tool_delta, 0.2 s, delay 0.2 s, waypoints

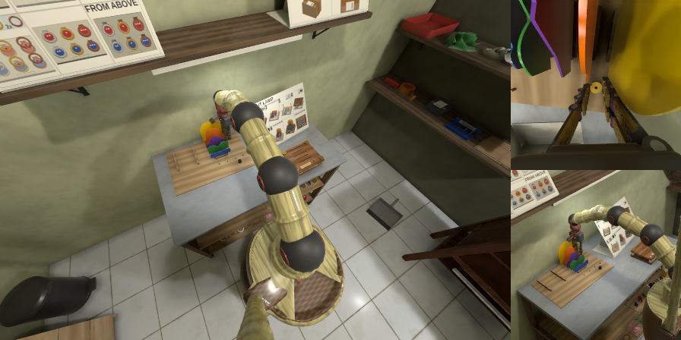R -179 838 795, 0 100 0, -58 0 81, 23. Base. Camera 873, 0 85 53, 100 0 0

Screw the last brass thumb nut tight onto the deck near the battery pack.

R500500482500500500477 B500500500
